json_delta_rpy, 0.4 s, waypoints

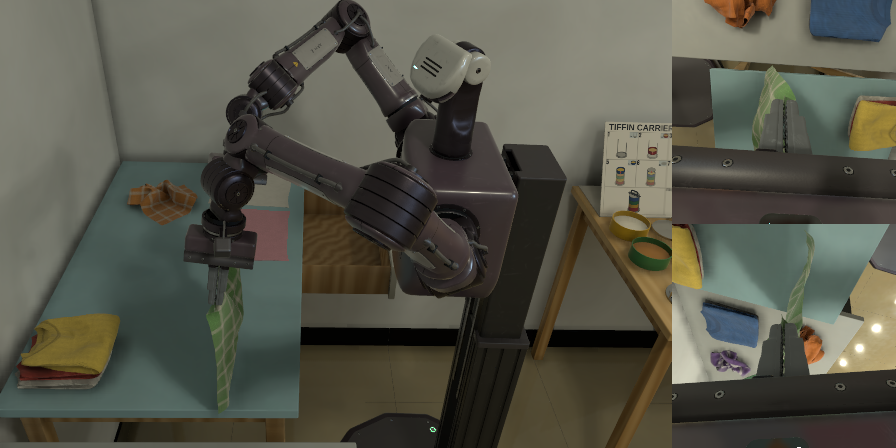R 472 3 1170, 12 34 -93, -93 -29 -22, 2. L 463 245 1170, 13 15 -98, 99 4 13, 2. Base. Camera 282 1024 1868, -2 -82 -57, -100 -1 4

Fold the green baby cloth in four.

{"right": {"position": {"x": -2.0, "y": -4.0, "z": -2.0}, "rotation": {"roll": -3.2, "pitch": -4.1, "yaw": 13.7}, "grip": 0.00}, "left": {"position": {"x": 0.0, "y": 0.0, "z": -2.0}, "grip": 0.03}, "base": {"forward": -0.8, "left": 0.0, "turn_left": 0.0}}
